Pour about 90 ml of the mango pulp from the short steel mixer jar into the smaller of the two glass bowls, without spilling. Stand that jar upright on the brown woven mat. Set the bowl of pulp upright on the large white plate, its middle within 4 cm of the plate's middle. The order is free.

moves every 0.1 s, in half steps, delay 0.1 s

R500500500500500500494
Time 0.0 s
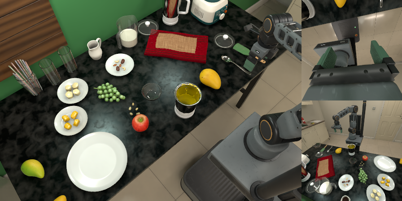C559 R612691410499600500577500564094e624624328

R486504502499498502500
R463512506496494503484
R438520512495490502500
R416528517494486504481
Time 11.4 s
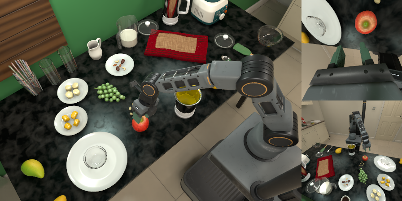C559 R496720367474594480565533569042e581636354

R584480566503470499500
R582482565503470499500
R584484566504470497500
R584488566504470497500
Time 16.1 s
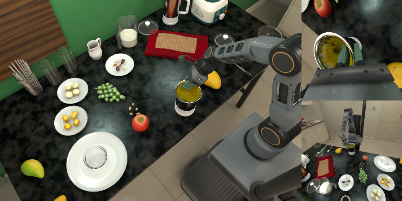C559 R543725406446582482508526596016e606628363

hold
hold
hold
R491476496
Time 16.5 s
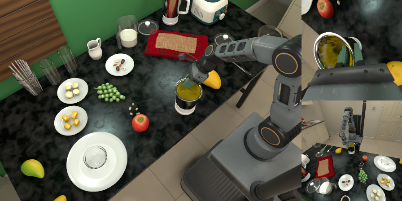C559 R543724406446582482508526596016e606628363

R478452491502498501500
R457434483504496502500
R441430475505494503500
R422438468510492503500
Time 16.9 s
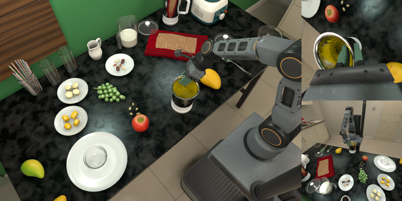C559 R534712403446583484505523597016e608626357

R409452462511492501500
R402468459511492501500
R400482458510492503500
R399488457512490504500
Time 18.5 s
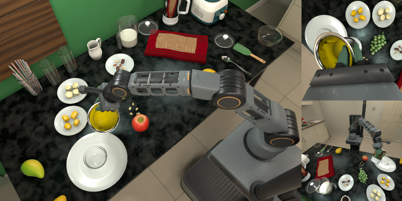C559 R448702364444582509480476595016e559655349

R444530459536496509500
R460534464536498509500
R468534471534498508500
R475530474530498506500
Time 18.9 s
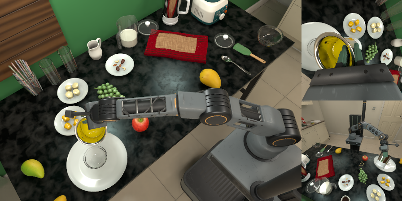C559 R437709356439574529481451585016e552666341

R481524480526500506500
R487518485520500505500
R491510491514500503500
R497504496508500502500
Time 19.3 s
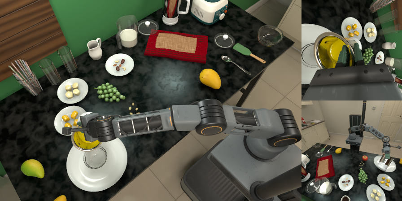C559 R434714352437566540483438576016e549672337

hold
hold
R502494501503500499500
hold
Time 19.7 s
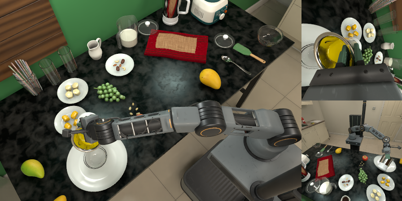C559 R434714352437566541483437576016e549672337

R500496500
hold
R500498500502500501500
hold
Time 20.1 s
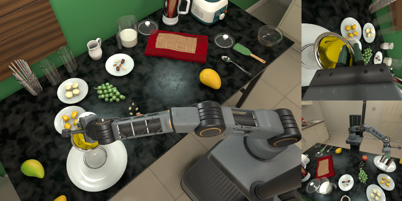C559 R434714352437566541483437575015e549672337

hold
hold
hold
R502496501
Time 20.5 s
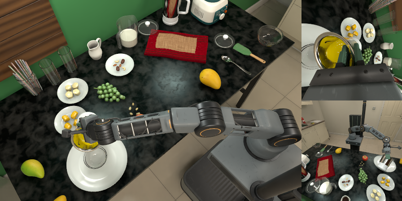C559 R433714352437566541483436575015e549672337

hold
hold
R503500495510500503500
R505504489518500504500
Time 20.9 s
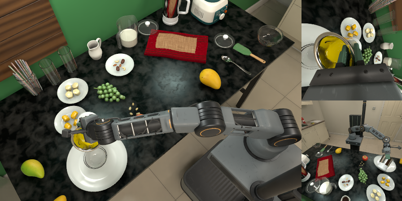C559 R434715352436564543483434574016e549672336

R505508480524498505500
R506510478529498505500
R508512475532500507500
R508508475530500506500
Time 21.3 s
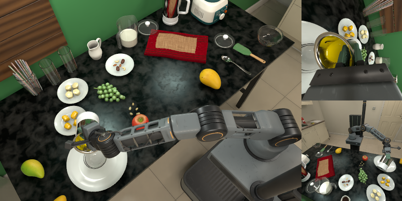C559 R435717348433551555487420558016e549673331

R505500480522500504500
R504494488516500503500
R502490492512500504500
R503490490512500504500
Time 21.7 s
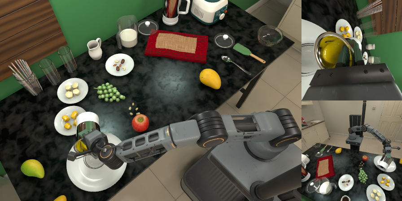C559 R435717345432542560489413548016e549674328

R504490491512500504500
R504492491512500504500
R502492492512500504500
R503494490513500502500
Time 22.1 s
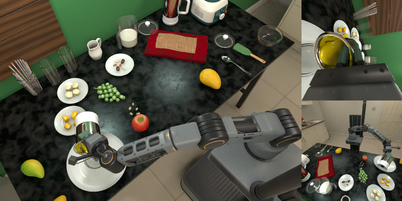C559 R436716343431536563491409541016e550674327

R503494490513498502500
R504492491512500504500
R504492493512500504500
R503494490512500504500
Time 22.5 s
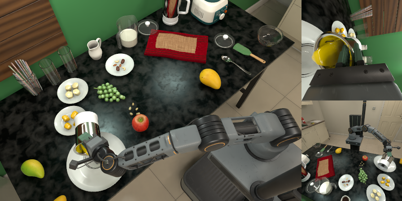C559 R436715341431530566492406534016e550675325

R503496495508500502500
hold
hold
hold
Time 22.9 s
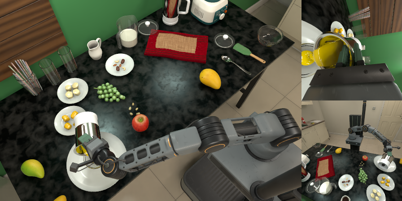C559 R436715340430528566493405532015e550676325

hold
hold
hold
R502496501
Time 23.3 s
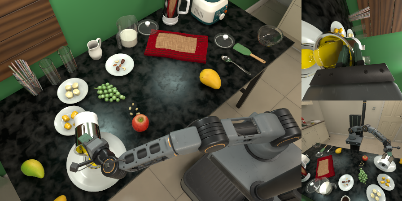C559 R436715340430528566493406532015e550676325

hold
hold
hold
hold
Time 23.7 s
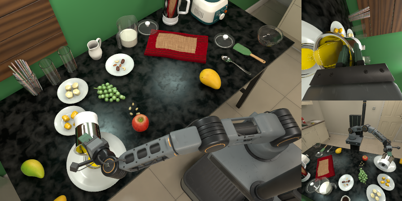C559 R437715340430528566493406532015e550675325

R502496496506500501500
R502494492510500503500
R503494490512500504500
R504494491512500504500
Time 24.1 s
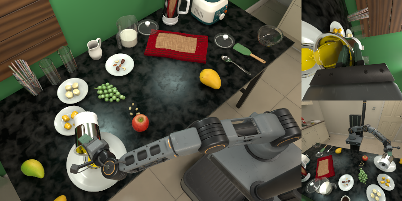C559 R437715339430524568494404527015e550676324

R504494493512500504500
R502494492511500501500
R503494490511500501500
R503496490510500503500
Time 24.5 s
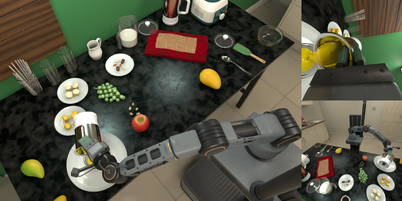C559 R437714337430519569495402521015e550677322

R503498495507500504500
hold
hold
hold
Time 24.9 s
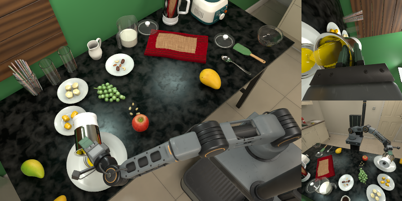C559 R437714336430516569496402519015e549678322

hold
R501496498506500501500
R502494496508500502500
R502496496
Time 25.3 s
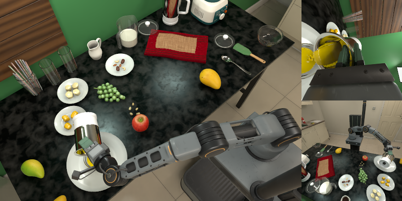C559 R437714336430515570496402517015e549678322

hold
R501498498504500500500
hold
R502496501
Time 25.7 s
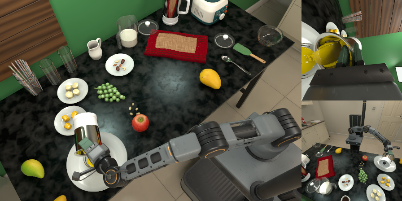C559 R437714335430514570496401516015e549679321

hold
hold
hold
hold
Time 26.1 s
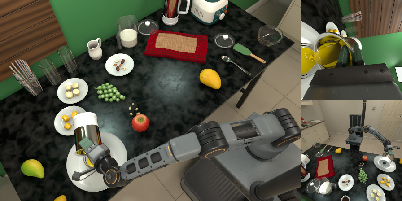C559 R438714336430514570496401516015e549678321

R499498506494500499500
R497500516486500497500
R497504525479500497500
R495508529474500494500
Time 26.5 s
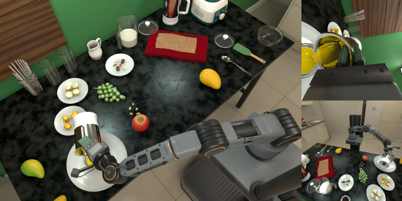C559 R437715339430523568494404527015e550676324

R494508530470500494500
R496508531470500494500
R497510530470500492500
R495504529470502492500
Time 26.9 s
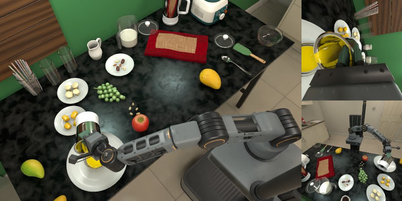C559 R436717345432544559488414550015e550673329

R494492526470502494500
R494482526470500494500
R496476527471500495500
R495478524471500495500
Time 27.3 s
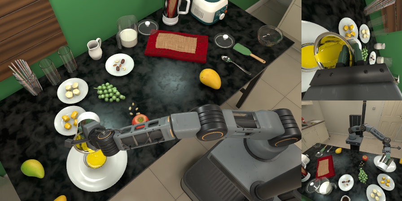C559 R434715351435561546484430569015e550671335

R494482522470502494500
R497488521471502495500
R497492514479500497500
R498494508487500498500
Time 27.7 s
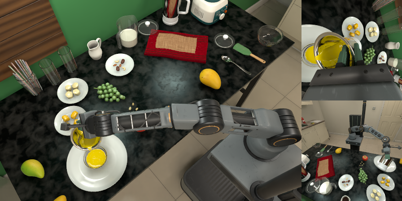C559 R433713355439572532481447583015e549674340

R499494502494500499500
hold
hold
hold
